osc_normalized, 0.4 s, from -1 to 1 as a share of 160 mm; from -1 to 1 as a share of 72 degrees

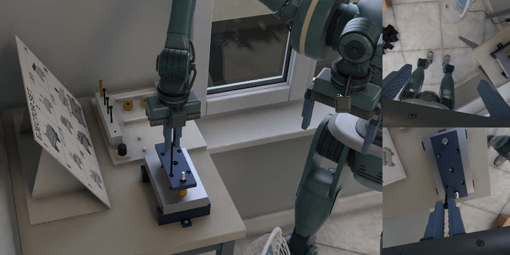R 417 -379 218, 1 0 -100, -75 66 0, 8. L 385 -35 389, 0 0 -100, 0 -100 0, 110. Base. Camera 1318 185 1171, -66 -38 -65, -53 85 4

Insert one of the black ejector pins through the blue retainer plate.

[0.001, 0.001, -0.161, 0.000, 0.000, 0.000, 1.00, 0.000, 0.000, 0.000, 0.000, 0.000, 0.000, -1.00, 0.000, 0.000, 0.000]
